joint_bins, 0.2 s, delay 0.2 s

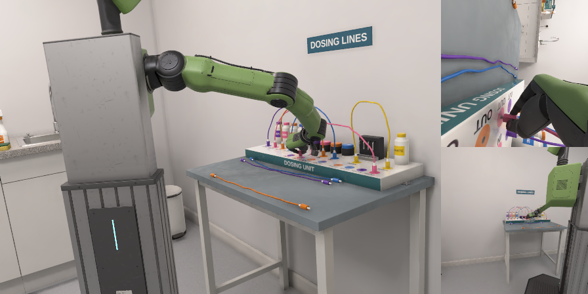R joints -32 76 67 42 1, 423 -592 870, 75 -31 -58, 41 91 5, 1, tips 15 35 124, 16 58 126, 7 45 63, -10 43 56. Torso joints 697. Base. Camera -1100 -396 1220, 98 9 -19, 7 -99 -9

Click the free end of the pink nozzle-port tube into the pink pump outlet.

128 128 127 129 128 0 128 127 128 128 129 128 128 128 128 128 128 128 128 128 128 128
